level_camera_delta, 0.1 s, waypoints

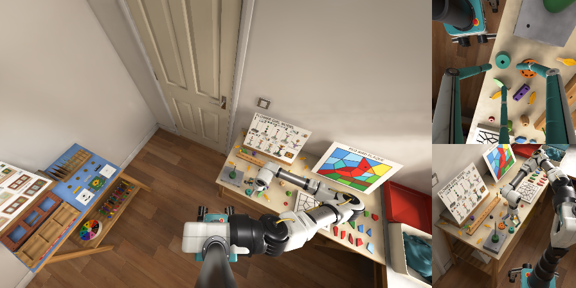R 266 1087 227, 1 100 -3, 59 2 81, 66, tips 0 -39 200, 35 20 199, -34 20 200. Base. Camera 1155, -1 87 49, 100 1 0

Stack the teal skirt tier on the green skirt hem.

R479507497502500501499t500500500i500501500m500500500 B500499500
